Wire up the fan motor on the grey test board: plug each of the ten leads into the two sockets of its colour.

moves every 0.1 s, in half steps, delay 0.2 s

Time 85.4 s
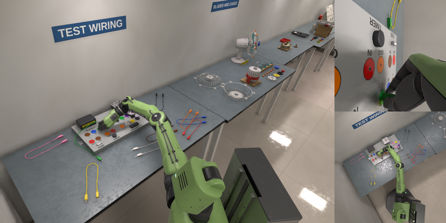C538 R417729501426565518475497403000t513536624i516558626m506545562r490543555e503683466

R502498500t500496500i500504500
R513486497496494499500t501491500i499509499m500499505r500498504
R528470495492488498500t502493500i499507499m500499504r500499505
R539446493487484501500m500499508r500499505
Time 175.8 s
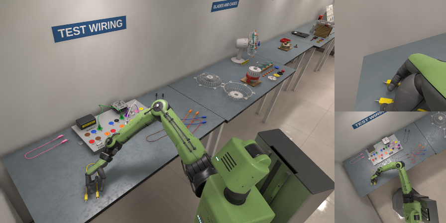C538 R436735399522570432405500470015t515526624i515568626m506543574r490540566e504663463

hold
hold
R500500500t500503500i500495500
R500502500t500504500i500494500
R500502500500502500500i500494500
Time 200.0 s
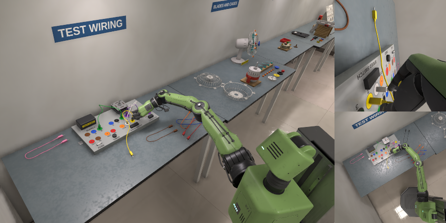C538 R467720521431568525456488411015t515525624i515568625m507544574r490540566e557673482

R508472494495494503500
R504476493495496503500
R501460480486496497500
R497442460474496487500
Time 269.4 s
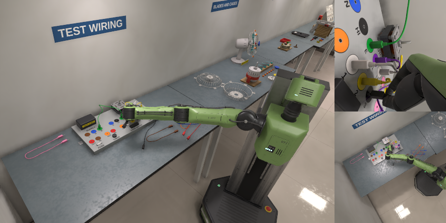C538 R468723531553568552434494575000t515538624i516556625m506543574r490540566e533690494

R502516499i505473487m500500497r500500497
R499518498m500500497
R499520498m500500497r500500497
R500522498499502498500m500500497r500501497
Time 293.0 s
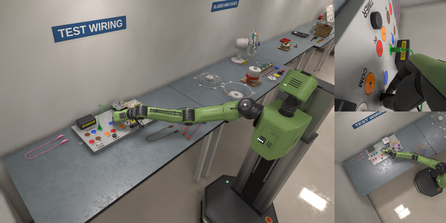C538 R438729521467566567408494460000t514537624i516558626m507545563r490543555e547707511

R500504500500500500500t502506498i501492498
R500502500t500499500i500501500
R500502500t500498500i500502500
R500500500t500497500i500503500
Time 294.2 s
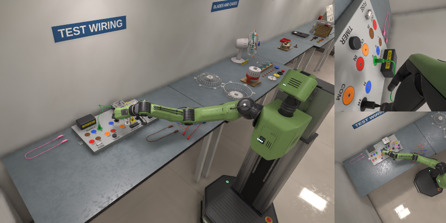C538 R442714512464566566409491460014t515526624i515568625m506544570r490540564e547707511

R502478500499502504500m500500502
R509462506497504505500
R518440517496510509500
R532418530495514513500
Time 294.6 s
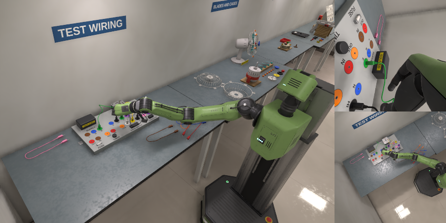C538 R442708511463565566409488461014t515526624i515568625m506543574r490541566e546706511

R541404543495520513500
R547402551495522513500
R551406554496522516500
R556408557498524516500
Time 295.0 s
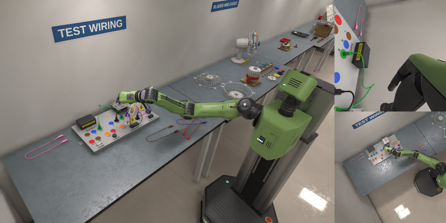C538 R450689519465565568406478473014t515526624i515568625m507543574r490541566e546701518

R558410558498524516500
R560410556498524518500
R560412556500524518500
R560414556500524518500
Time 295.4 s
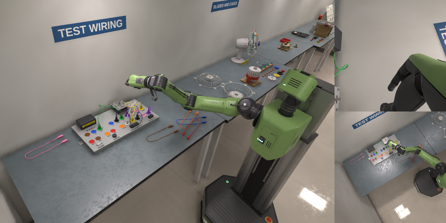C538 R462669531469562572407465490014t515526624i515568625m507543574r490541566e548692529

R562416557499524520500
R562424557498526518500
R560436556499526514500
R552458550498524508500
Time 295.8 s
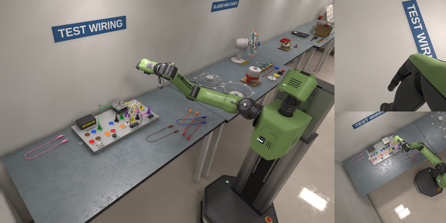C538 R475650543473559576413451507014t515526624i515568625m507543574r490541566e552681540

R540478539497522503500
R521492522
R507498506500504500500
hold
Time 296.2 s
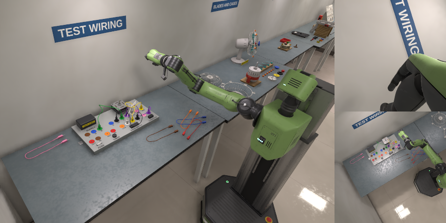C538 R486642553483559579418447522014t515526624i515568625m507543574r490541566e557673546

hold
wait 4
B500500504
B500500515
B500500531
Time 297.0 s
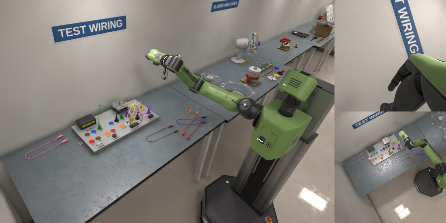C538 R486642553483559579418447522014t515526624i515568625m507543574r490541566e557672547

R499500496 B500500547
B500500559
R501500496 B500500566
B500500568
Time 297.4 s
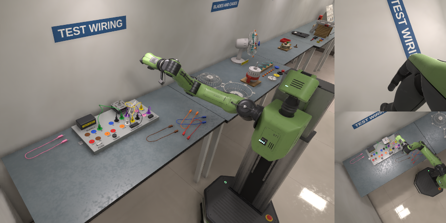C538 R478642534475559577416447513014t515526624i515568625m507543574r490541566e551672538

B500500566
B500500560
B500500549
B500500536
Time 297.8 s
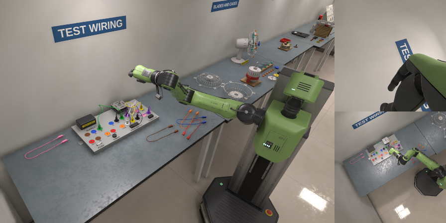C538 R467642496460559570415447496014t515526624i515568625m507543574r490541566e538672514

B500500520
R499498504 B502500506
B507500499
B516500498
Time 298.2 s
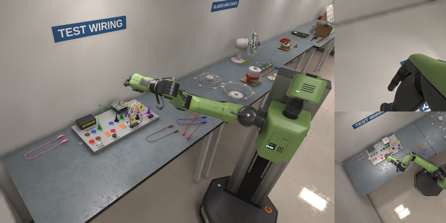C538 R465642477453559566416447488014t515526624i515568625m507543574r490541566e533672500

B525500499
B533500500
B541500500
B548500500
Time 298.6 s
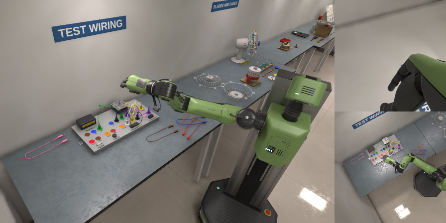C538 R461642471454559566416447488014t515526624i515568625m507543574r490541566e530672495

B554500499
B559500499
B563500499
B566500500
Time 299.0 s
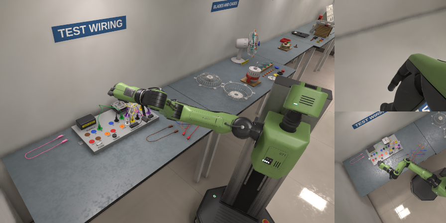C538 R451642452454559566416447489014t515526624i515568625m507543574r490541566e520672477

R502500500 B569500500
B569500499
B568500499
B566500499
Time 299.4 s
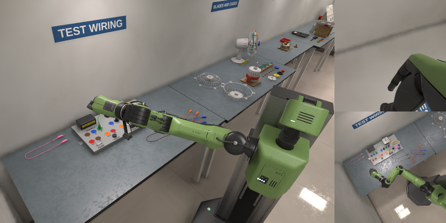C538 R436642427454559566416447489014t515526624i515568625m507543574r490541566e506672452

B564500499
B561500499
B555500500
B549500500
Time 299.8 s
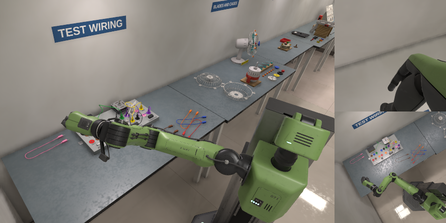C538 R422642402454559566416447489014t515526624i515568625m507543574r490541566e491672426

B543500500
B536500500
B527500500
B518500500
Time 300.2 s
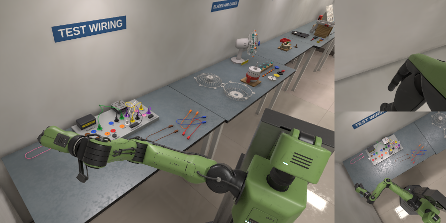C538 R411642384454559566416447489014t515526624i515568625m507543574r490541566e480672407

B509500500
B503500498
B500500492
B499500483
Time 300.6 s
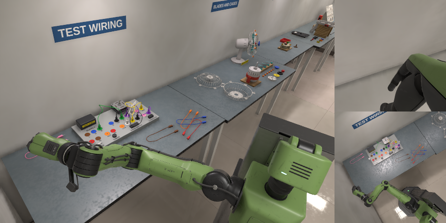C538 R408642378454559567416447489014t515526624i515568625m507543574r490541566e476672399

B500500474
B500500466
R500500502500502500500 B500500459
B500500451
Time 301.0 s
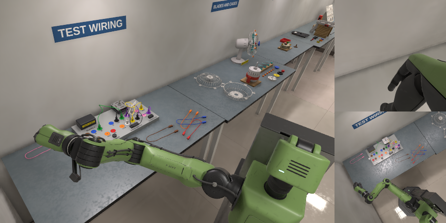C538 R409642390458559569415447494014t515526624i515568625m507543574r490541566e478672405

R501498502 B500500444
B500500438
B500500434
R500498500 B500500429
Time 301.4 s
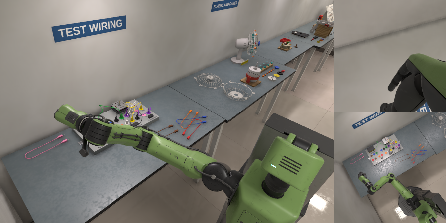C538 R416642420470559575416447508014t515526624i515568625m507543574r490541566e485672423

B500500425
B500500422
B500500420
B500500419
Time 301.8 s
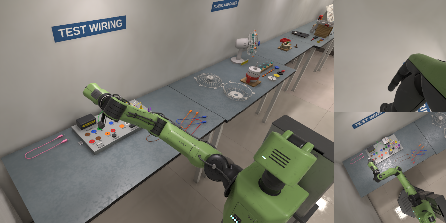C538 R433642459487559580419447526014t515526624i515568625m507543574r490541566e501672446

B500500419
B500500420
B500500421
B500500424
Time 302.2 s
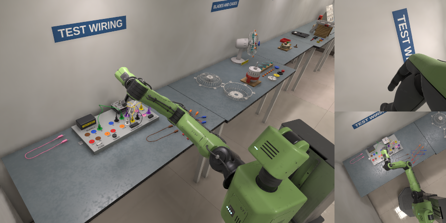C538 R462642498507559580428447545014t515526624i515568625m507543574r490541566e524672469

B500500428
B500500433
B500500438
B500500444
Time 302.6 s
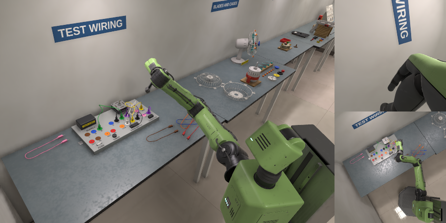C538 R496642526525559577441447561014t515526624i515568625m507543574r490541566e551672484

B500500451
R499500498 B500500458
B500500465
R499500498500500500500 B500500473
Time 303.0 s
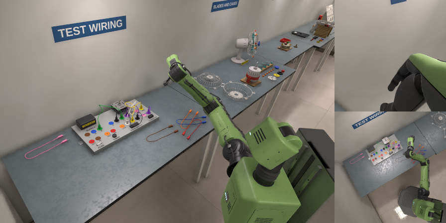C538 R524642541538559571451447570014t515526624i515568625m507543574r490541566e573672491

B500500482
R497500497 B500500491
hold
hold
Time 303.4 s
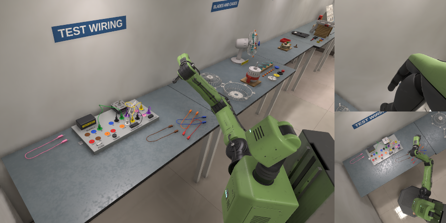C538 R538642546543559568457447573014t515526624i515568625m507543574r490541566e584672493

hold
hold
R489520487500498494500
R476542473497498487500
R466564463496494483500
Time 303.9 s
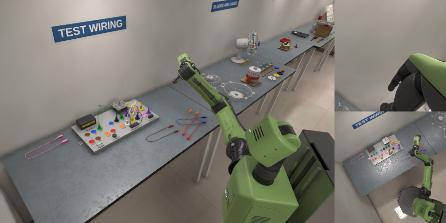C538 R538642546543559568457447573014t515526624i515568625m507543574r490541566e584672493

R460582455495492478500
R458596453493490478500
R460604453491488477500
R465608458490488481500
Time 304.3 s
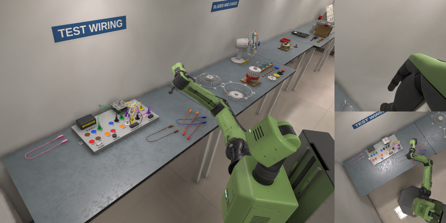C538 R531655539547555569447455572014t515526624i515568625m507543574r490541566e583676492

R470612464487488485500
R477612468484492488500
R482614471482494491500
R488614474479498495500
